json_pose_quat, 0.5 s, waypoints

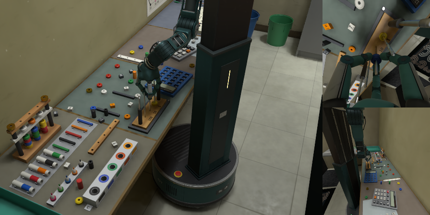R -53 357 118, 0 -1 -100, -86 -51 1, 22, tips 0 -19 151, 16 10 151, -17 10 152. Base. Camera -1043 999 1008, 63 -45 -63, -58 -82 0
{"arm": {"position": [-0.053, 0.357, 0.118], "rotation": [0.005, 0.869, -0.495, 0.001], "gripper": 0.022, "thumb": [0.000, -0.019, 0.151], "index": [0.016, 0.010, 0.151], "middle": [-0.017, 0.010, 0.152]}, "base": [0.000, 0.000, 0.000]}

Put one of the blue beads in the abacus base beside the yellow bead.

{"arm": {"position": [-0.053, 0.357, 0.070], "rotation": [0.003, 0.869, -0.495, 0.000], "gripper": 0.007, "thumb": [0.000, -0.008, 0.146], "index": [0.002, 0.001, 0.143], "middle": [-0.001, 0.001, 0.143]}}
